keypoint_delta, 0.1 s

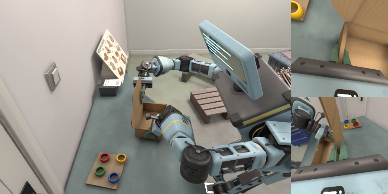R -41 714 898, -10 30 -95, -99 2 11, 6. L -18 829 713, -61 79 11, 18 1 98, 9. Base. Camera 864, -1 63 78, 100 2 0

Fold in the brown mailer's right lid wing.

R500502500496503500505503499 L499457497522511534508511465 B500500500
